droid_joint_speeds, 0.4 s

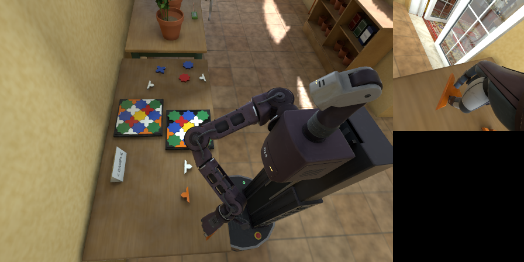R joints 73 -5 -117 110 27 -81 105, 330 169 65, 0 0 -100, 90 44 0, 8, tips 13 25 104, 16 54 105, 6 38 52, -9 35 47, -18 35 43. Torso joints 739. Base. Camera 454 257 979, -12 -52 -85, -99 14 6

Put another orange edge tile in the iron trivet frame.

[0.00, 0.00, 0.00, 0.00, 0.00, 0.00, 0.00, 1.00, 0.003, 0.000, 0.000, 0.000, 0.000, 0.000, 0.000, 0.000, 0.000, 0.000, 0.002, -0.002, 0.000, 0.000, 0.000, 0.000, 0.015, -0.124, 0.000]
